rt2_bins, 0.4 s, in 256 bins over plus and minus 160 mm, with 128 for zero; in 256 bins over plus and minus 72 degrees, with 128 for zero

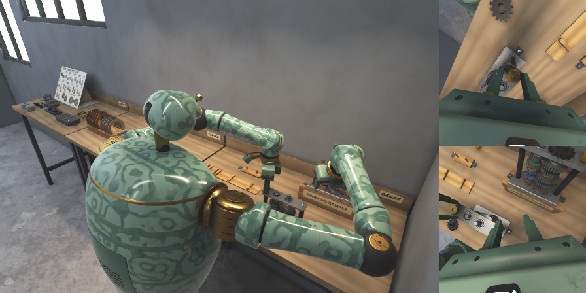R 507 -336 1047, 39 32 -86, 64 -77 1, 44. L 450 -141 981, 0 0 -100, 90 43 0, 38. Base. Camera -324 -532 1648, 68 55 -49, 62 -78 -2

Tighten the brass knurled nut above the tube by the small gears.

0 128 128 128 128 128 128 154 128 128 128 129 127 210 166 128 128 128
